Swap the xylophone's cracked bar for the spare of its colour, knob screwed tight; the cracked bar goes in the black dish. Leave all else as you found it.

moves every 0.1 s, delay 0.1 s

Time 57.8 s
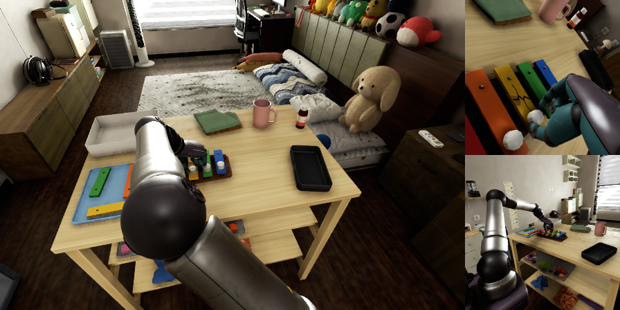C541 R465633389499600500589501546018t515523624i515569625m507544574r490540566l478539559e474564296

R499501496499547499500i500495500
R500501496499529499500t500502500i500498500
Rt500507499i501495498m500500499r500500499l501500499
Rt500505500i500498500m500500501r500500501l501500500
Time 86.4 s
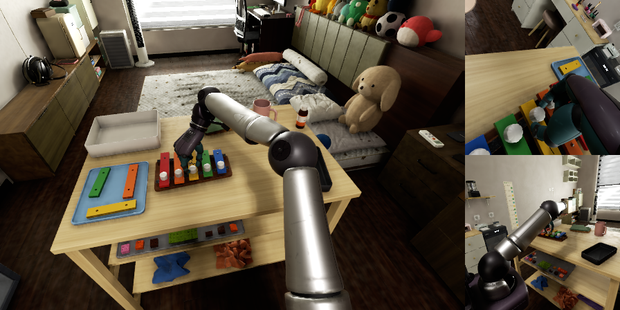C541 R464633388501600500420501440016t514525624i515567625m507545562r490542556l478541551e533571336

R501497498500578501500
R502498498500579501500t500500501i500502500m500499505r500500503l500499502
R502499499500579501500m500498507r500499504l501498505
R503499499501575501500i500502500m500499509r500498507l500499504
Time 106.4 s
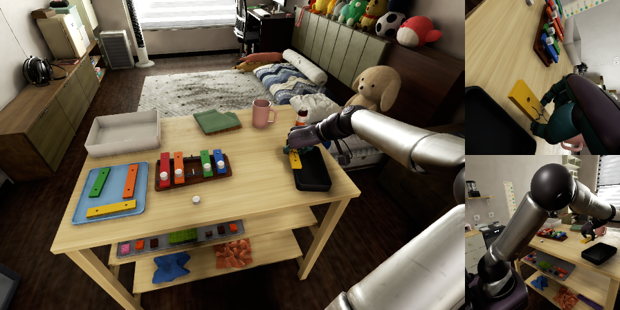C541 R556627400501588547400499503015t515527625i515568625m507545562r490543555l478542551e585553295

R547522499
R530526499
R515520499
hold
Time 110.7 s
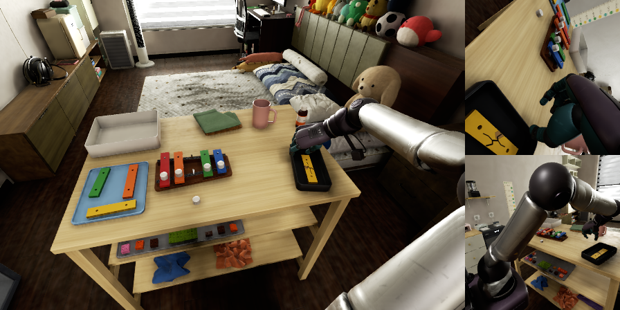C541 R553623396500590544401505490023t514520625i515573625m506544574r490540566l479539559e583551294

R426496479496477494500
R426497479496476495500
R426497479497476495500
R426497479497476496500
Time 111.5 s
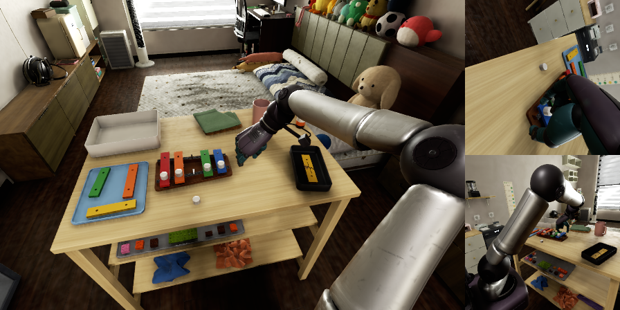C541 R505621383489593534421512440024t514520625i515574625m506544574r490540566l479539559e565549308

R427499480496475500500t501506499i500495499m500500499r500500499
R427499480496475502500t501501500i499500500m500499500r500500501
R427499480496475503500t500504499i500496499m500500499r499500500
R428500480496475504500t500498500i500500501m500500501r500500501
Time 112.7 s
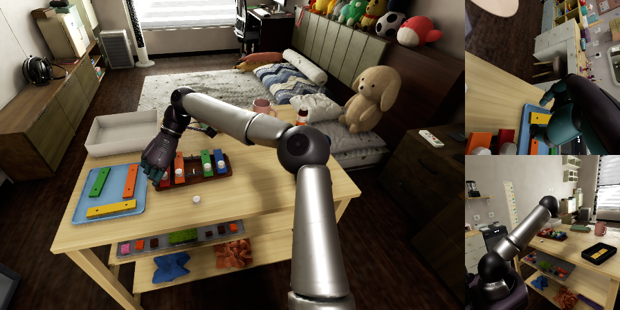C541 R438621364458591503488498401021t515522624i515572626m506543574r490540566l479539559e526573336

R432505481500477514500
R433508482500478514500
R439520483501480513500
R447533485501483512500
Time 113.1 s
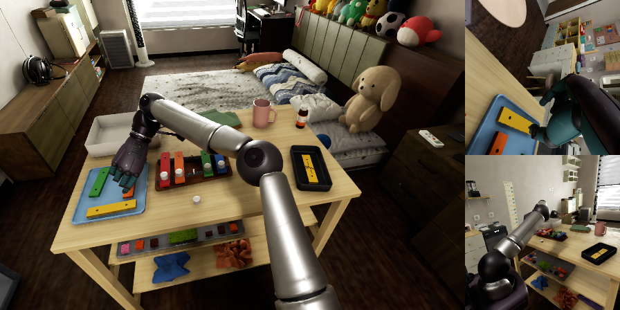C541 R417623359446584491513497401021t515522624i515572626m506543574r490540566l479539559e504585337

R464540489501489509500
R480539493501494505500
R493527496
hold
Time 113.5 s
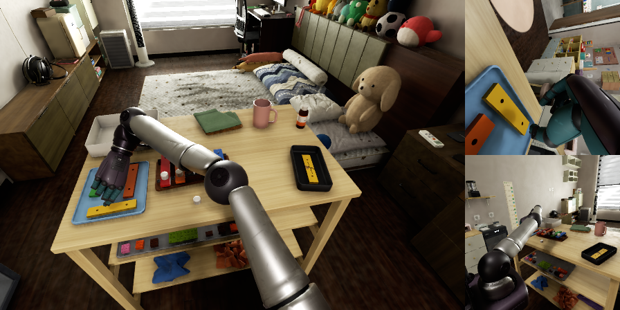C541 R405633356441579484525499403021t515522624i515572626m506543574r490540566l479539559e495593335

hold
R501501499
hold
hold
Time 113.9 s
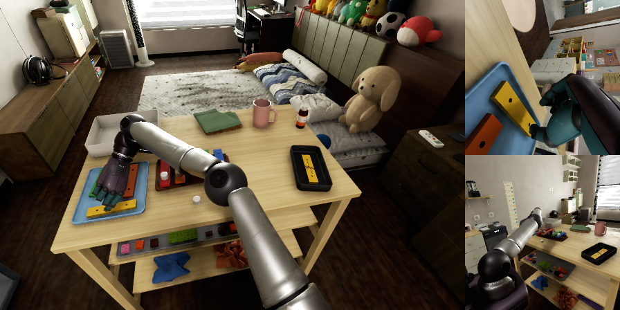C541 R405637355441579484525500403021t515522624i515572626m506543574r490540566l479539559e495595336

hold
hold
R502499499
R503499499
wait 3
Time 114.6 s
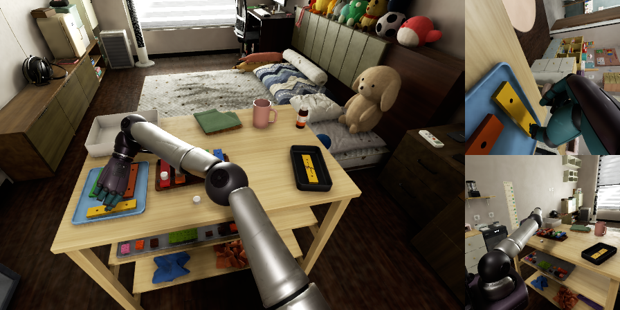C541 R405637355441579485525500403021t515522624i515572626m506543574r490540566l479539559e495595336

hold
R500504502503501501500
R499510506506502502500
R499514509508503502500
R499514510508503502500
R500510507506502502500
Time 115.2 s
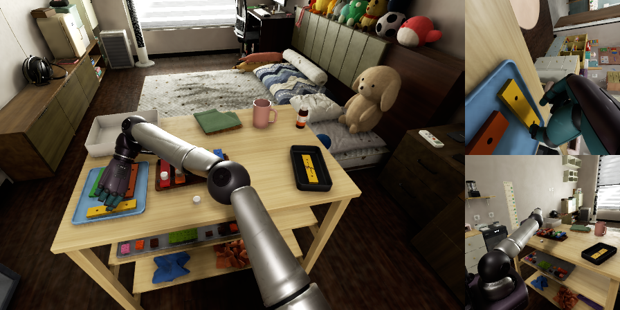C541 R404640357439579490523505403021t515522624i515572626m506543574r490540566l479539559e497594337

hold
R501502501
hold
hold
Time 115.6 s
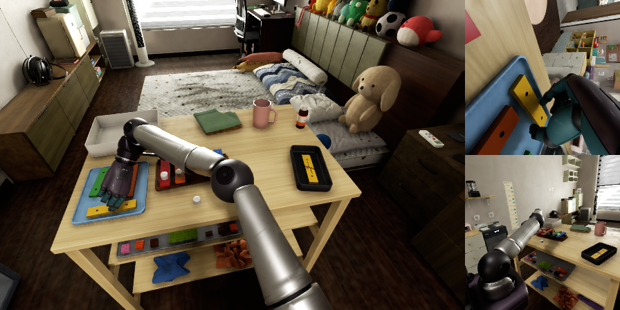C541 R404642359438578494522510403021t515522624i515572626m506543574r490540566l479539559e498594337

hold
R501500499
R501501499
R501502499
R501502499
R501503499
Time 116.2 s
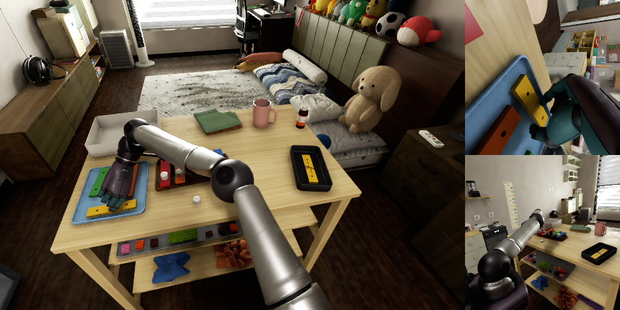C541 R404642359438578494522510403021t515522624i515572626m506543574r490540566l479539559e498594337

R501499499
Ri500500499
hold
hold
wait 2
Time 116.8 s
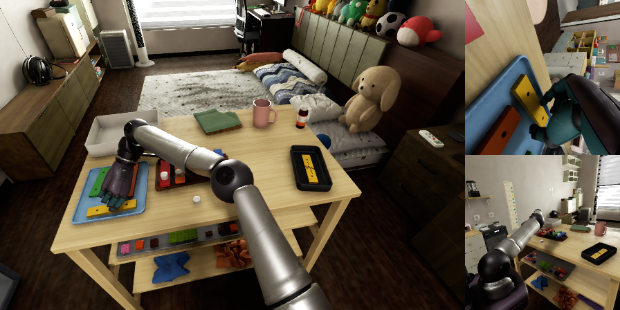C541 R404642359438578494522510403021t515522624i515572625m506544574r490540566l479539559e498594337

hold
R501499500
R500499501
R500499502
R500499503
hold
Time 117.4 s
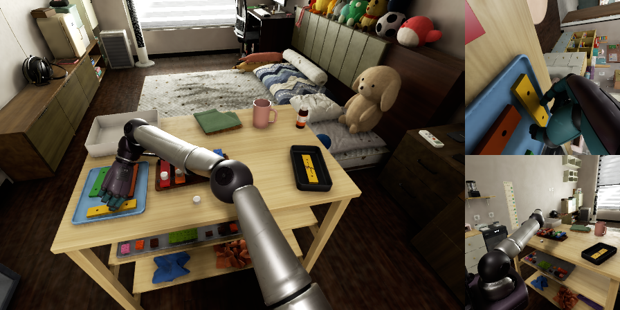C541 R404642360438578494522510403021t515522624i515572625m506544574r490540566l479539559e497594337

R501499502
R501497501
R501494499
R501491496497499499500
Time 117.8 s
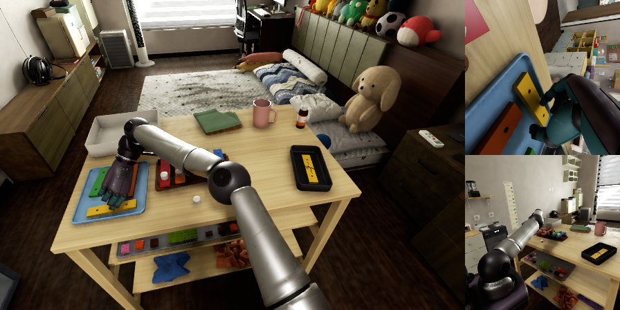C541 R404642361438578494522510403021t515522624i515572625m506544574r490540566l479539559e497595337

R502488493494498499500
R502488492492497498500
R502489492492497498500
R502492493
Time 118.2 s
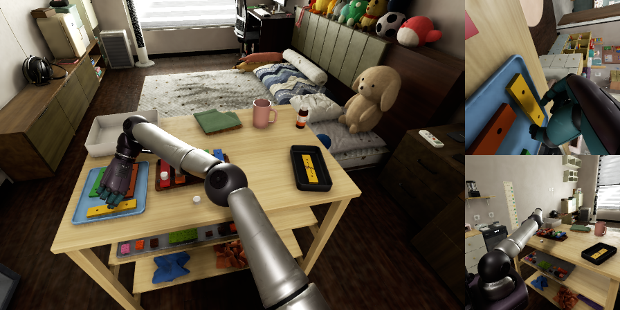C541 R404639359439579488524504403021t515522624i515572625m506544574r490540566l479539559e493597335

hold
hold
hold
hold
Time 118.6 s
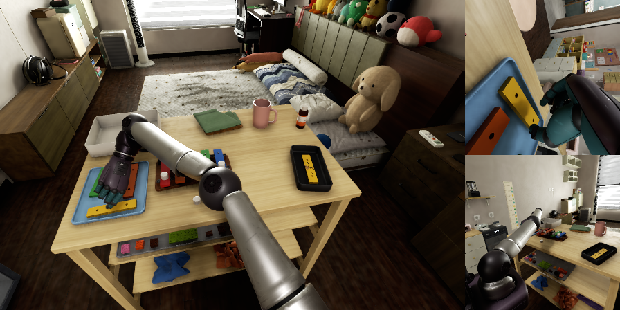C541 R404638358440579485525500403021t515522624i515572625m506544574r490540566l479539559e492598335

R501506497
R501513496
R502517496
R502517497
R502512498
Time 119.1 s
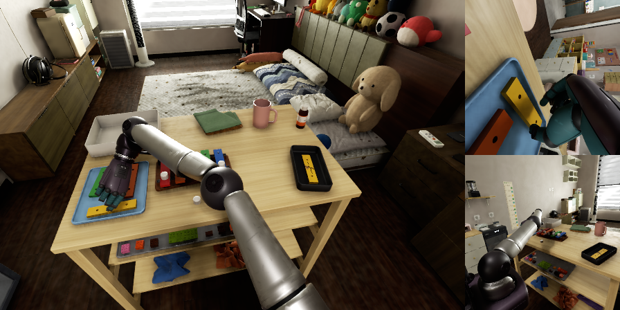C541 R404641357440579485525500403021t515522624i515572625m506544574r490540566l479539559e493598335

R501508499
R501503501
R500501502
R500499503
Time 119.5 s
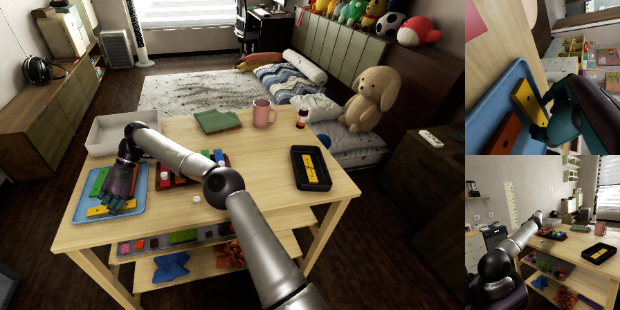C541 R404644357440579485525500403021t515522624i515572625m506544574r490540566l479539559e493599336

R500499503
hold
hold
hold
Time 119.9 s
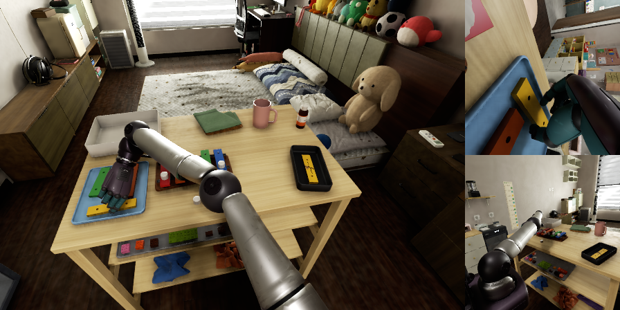C541 R404644358440579485525500403021t515522624i515572625m506544574r490540566l479539559e491601335

hold
R501501498500499500500
R501502496
R501504496
R501505496
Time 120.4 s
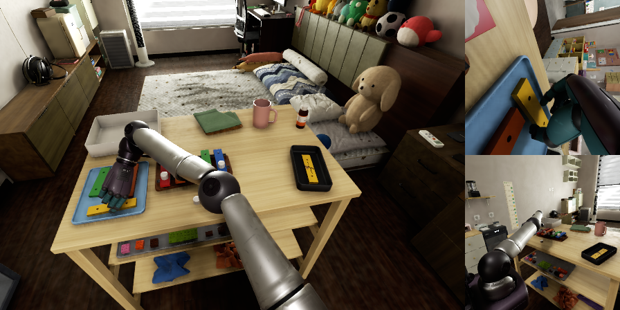C541 R404645358441579484526500403021t515522624i515572625m506544574r490540566l479539559e491601335

hold
hold
Ri500500501
Rt501504501i500496501
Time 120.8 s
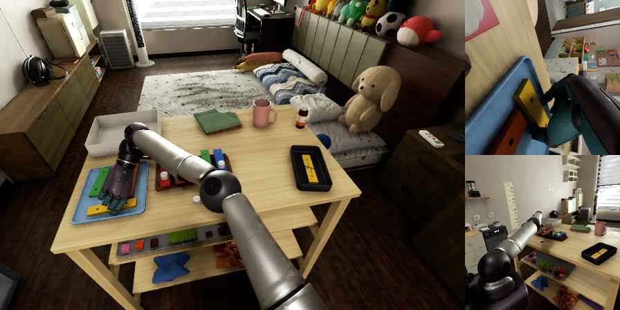C541 R404646358440579484526500403021t514522624i515572625m506544574r490540566l479539559e492601335

Rt501504500
R501501499t500505500i500494500
Rt501506500i501493500
hold
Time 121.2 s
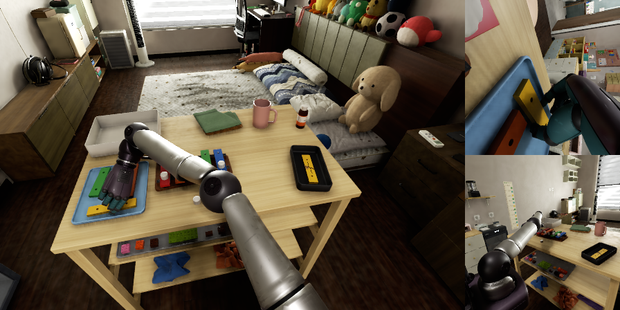C541 R404645358440579484526500403017t514525624i514569626m506543574r490540566l479539559e491601335

Rt501503499i501494498m500500499r500500499
Rt501507498i501489497m500500497r500500497l500500498
Rt502510497i502487496l501500497
Ri502489497m500500497r500500497
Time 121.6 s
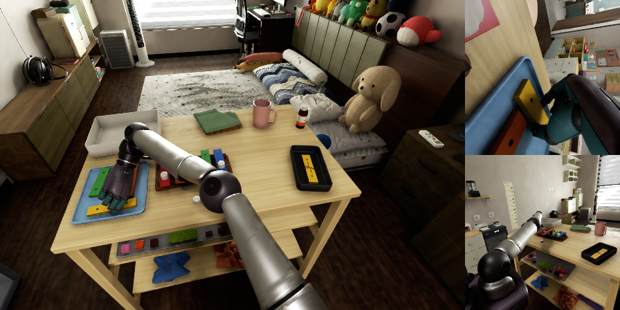C541 R404645358440579484526500403015t514525624i515568626m506544573r491540564l478539558e491601335

Ri502489497m500500497r500500497l501501498
Rm500500497l500500498
Rm500500497r499500497l500500498
hold
Rm500500497r500500497l500501498
hold
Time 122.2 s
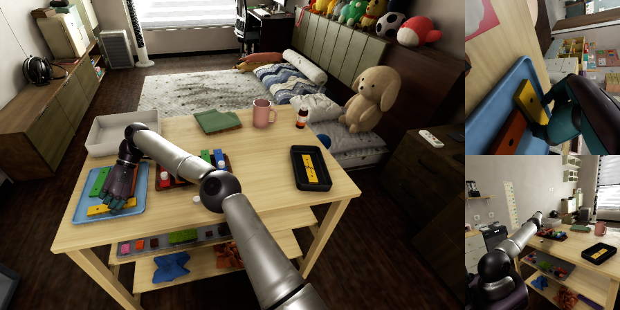C541 R404645358440579484526500403015t514525624i515567625m506544567r490540559l479540554e491601335

R501499499m500500497r500501498l500501498
R501492499
R501481499m500501498r500501498l500501498
R501463499t501509498i501491498m500501498
R503447499500501500500t500506499i500494499m500501499r500502499
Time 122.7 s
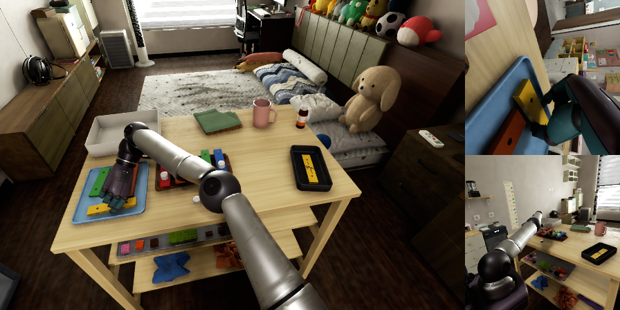C541 R404643358441579484526500403016t515525624i515567625m506544564r490541557l478541552e491600334

R509441503499505498500i500495499m500500502r499501501l501499501
R516445508499511495500t500505499r499500502l501499502
R524460514498517493500m500499503r500499503l501499503
R529476517498521491500i501494499m500500502
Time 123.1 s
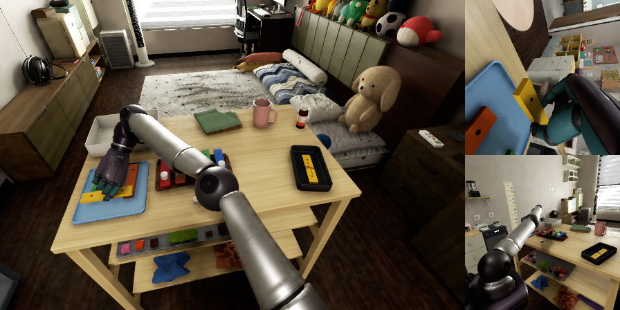C541 R406627360442580487520499402016t515525624i515568625m506544565r490542558l479541552e493592334

R532489518498524491500
R533495519499526491500
R534498519499526492500
R534499519500527493500
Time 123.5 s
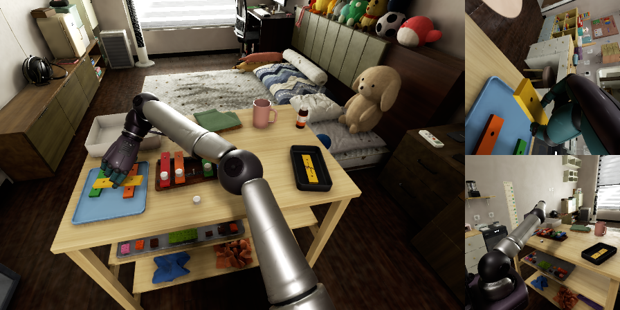C541 R415623366448586500495496400016t515525624i515568626m506544567r490541560l479540554e509582337

R534499519500527494500
R534499520501527495500
R534499520501527496500e545476495
R534499520502527497500
